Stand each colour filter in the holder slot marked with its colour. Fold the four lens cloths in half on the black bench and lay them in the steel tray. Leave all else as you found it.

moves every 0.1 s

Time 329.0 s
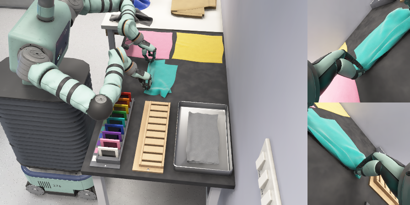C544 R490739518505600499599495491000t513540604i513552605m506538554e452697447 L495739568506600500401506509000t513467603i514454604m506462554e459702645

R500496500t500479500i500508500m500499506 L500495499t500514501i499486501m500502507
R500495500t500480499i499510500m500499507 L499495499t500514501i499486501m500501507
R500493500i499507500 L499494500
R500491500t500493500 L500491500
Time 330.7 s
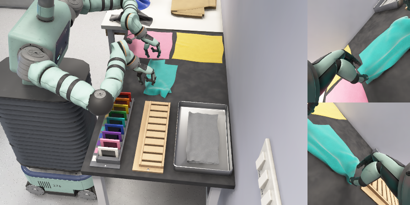C544 R494731517504600499599496489020t513516604i513562605m506536563e453692447 L500731567504600500401504509020t513484604i513437605m505464563e462696644

R511499495500504501500 L519499495500500501500
R513499494500505501500 L523500495
R514500494500506501500 L524500494500500501500
R515500494500506501500 L525500494
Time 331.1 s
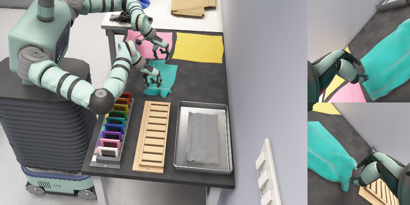C544 R500731515502600499598498481020t513516604i513562605m506536563e454691448 L510731565502600500400502509020t513484604i513437605m505464563e464698639

R514502493500506501500 L525502493500500500500
R513504493501506501500 L523504494500500501500
R510505495501505500500 L518506495
R507504496500505500500 L514506496500500500500
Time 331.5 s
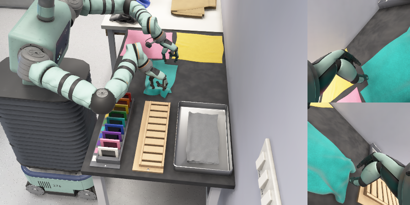C544 R506734512500600500596500473020t513516604i513562605m506536563e455692449 L520734563500600500400500509020t513484604i513437605m505464563e467699634

R504503498 L508504498
R502501499500502500500 L504502499
L501500500500500500500
hold
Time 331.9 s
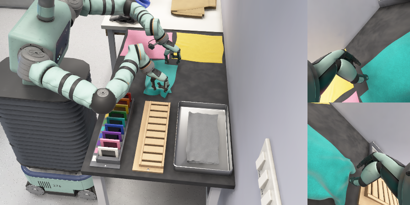C544 R507735512500600500595500470020t513516604i513562605m506536563e455693450 L522735562500600501400500509020t513484604i513437605m505464563e467700632

hold
R499499501 L499499500
R499500501 L499500500
R499501501 L499501500
R499502502 L499502500
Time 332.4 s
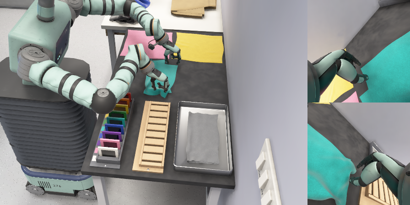C544 R507735512500600500595500470020t513516604i513562605m506536563e455693450 L522736562500600501400500509020t513484604i513437605m505464563e467701632

R499503503 L499503500
R499504503 L499504499499500500500
R499505502 L499504499
R498505501 L499504500
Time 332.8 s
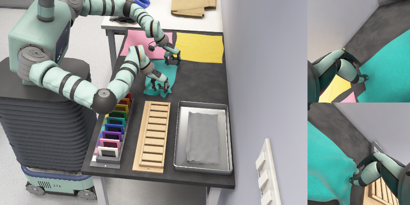C544 R507738513500600500595500470020t513516604i513562605m506536563e455695451 L522738562500600500400500509020t513484604i513437605m505464563e467702632

R498504500 L498503500
R499503500 L498502500
R499502500 L499501500
hold
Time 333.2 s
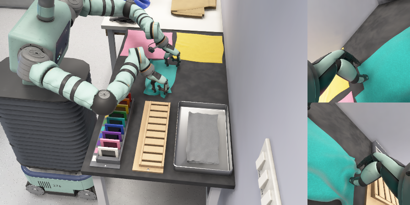C544 R507740514500600500595500470020t513516604i513562605m506536563e455696451 L522740562500600500400500509020t513484604i513437605m505464563e466703632

R499499500
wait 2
R499499500 L499499500
R499500500 L499500500
R499500500 L499501499
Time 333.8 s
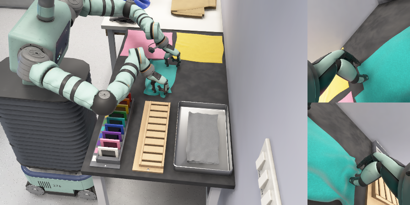C544 R507741514500600500595500470021t513516604i513562605m506536563e455696451 L522741562500600500400500509020t513484604i513437605m505464563e466703632

R499501500 L499501499
Rt500500501 L499501500
L499502500
Li500501500
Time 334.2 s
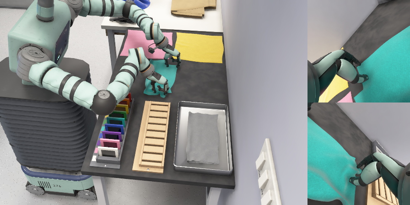C544 R507741514500600500595500470020t513517604i513562605m506536563e455696452 L522741562500600500400500509020t513484604i513437605m505464563e466704632

R499502499 L499502500500500500500
R499502499500499500500
L499501500
hold
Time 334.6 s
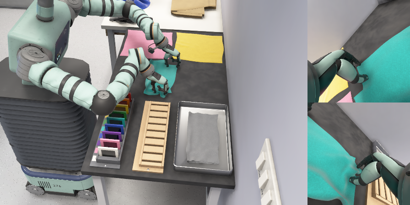C544 R507741514500600500596500471020t513517605i513562605m506536563e455697451 L522741562500600499400500509020t513484604i513437605m505464563e466704632

hold
R499501500
hold
Li499502500
Rt500498500
hold
Rt500505500i500495500 Lt500495500i500506500
hold
Ri500495500 Li500507500
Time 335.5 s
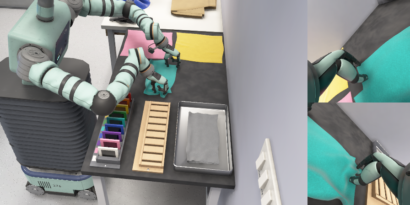C544 R507740514500600500596500471017t513518605i513559605m506536563e455697451 L522741562500600499400501509018t512482605i512438606m505464563e466704632

R500502499t500506500i500495500 Lt500495500i500502499
Rt500506500i500495500 L499502500
Rt500502499i501495500 Lt500496500
R500501499i501494500 Lt500495500
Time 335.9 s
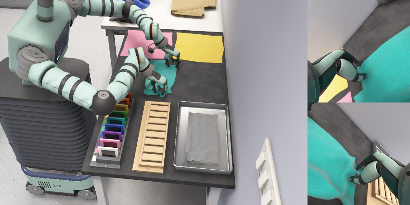C544 R506740514500600500596500471013t513519605i513554605m506536563e455697451 L522741562500600499400500509014t512478605i512439605m505464563e466704632

Ri501495500 Li500499500
R500502500i500494500 Lt500499499i500501500
R500502500t499501500i500494500 Lt501494498i501505499m500500499
Rt500501500i501493499 L500501501t501489497i501510498m501500497
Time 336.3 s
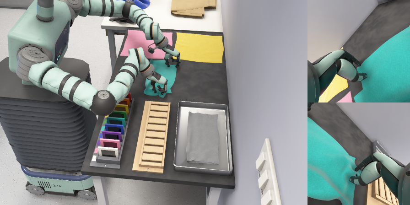C544 R507740514500600500596500471012t513518604i513550606m506536563e455697451 L522741562500600499400500509013t512478604i513440605m505464563e466704632

Rt500505499i501494498 Lt501488497i501510498
Rt501510499i502490497m500500498 L500501500m500500497
R498501500t501513497i502488495m500500497 Lm500500497
Lt501495499i500502500
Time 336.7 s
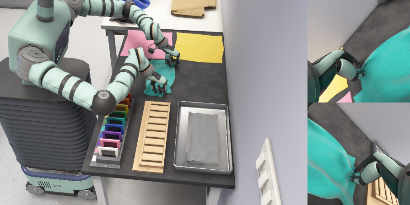C544 R507741514500600500596500471002t513523604i515540604m506536561e455697451 L522741562500600499400500509000t513469602i514450603m505464559e466704632

Rt501509498i501495498m500500497 L500501500m500500497
R500501500m500500497 Lt500495499i500502500
Lm500500497
Ri500495499m500500497 Li500502500
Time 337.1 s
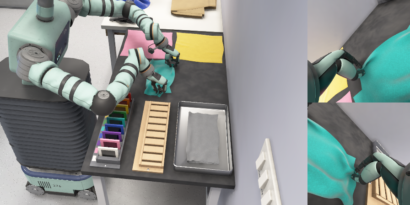C544 R507741514500600500596500471000t513526603i515539603m506536558e455697451 L522741562500600499400500509000t513468602i514451603m505464555e466704632

R500502500t500507498 L500502500t501494499
Rt500508498i501494498m500500497 Li501502499m500499499
Rt500509498i501493497 Li501503499m500499499
Rt501511498i502492497m500501498 Lm500499499
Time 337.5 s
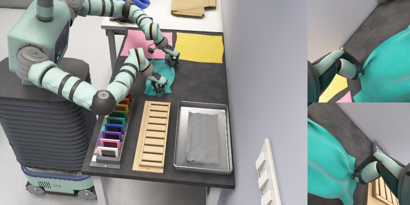C544 R507741514500600500596500471000t513526604i515538604m506537554e455697451 L522741562500600499400500509000t513468603i514452603m506463553e466704632

Lm500499499
Rt501511498i501491496m500501499 Lt501494498
Rt500512497
Rt501512497
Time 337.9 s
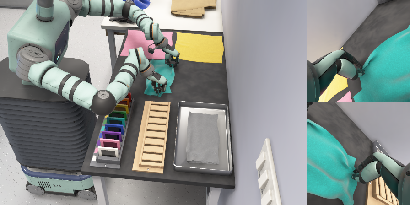C544 R507741514500600500596500471000t511527604i515538604m506538553e455697451 L522741562500600499400500509000t513467603i514452603m506462553e466704632

L501501500
Ri502491496
R499502498 L500502500
hold
hold
hold
L500501500
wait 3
L501502500
hold
hold
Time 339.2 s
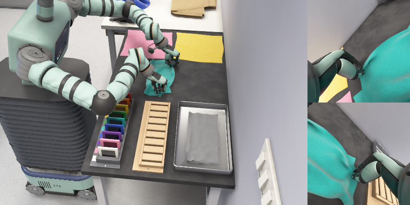C544 R507741514500600500596500471000t511527604i515538604m506538553e455697451 L522741562500600499400500509000t513467603i514452603m506462553e466704632

R500500499 L500500500
R500498499 L500498500
R499496499 L499496500
R499492500 L498492500
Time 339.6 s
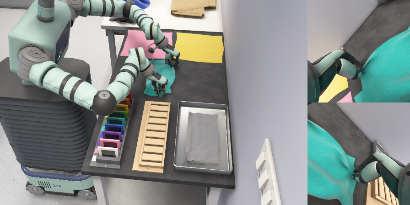C544 R507740513500600500596500471000t511527604i515538604m506538553e455696451 L522741562500600500400500509000t513465602i514452603m506462553e466704632

R498489500 L496489500i500503499
R498487500 L496487500
R499486500 L496486500
R499486500 L497486500
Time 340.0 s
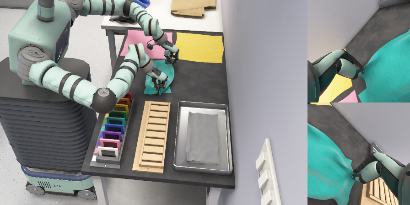C544 R507735513500600500596500471000t511527604i515538604m506538553e455693451 L521735562500600499400500509000t513465602i514452603m506462553e467701633

R499491500 L498491500
hold
hold
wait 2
R498498500 L498497501
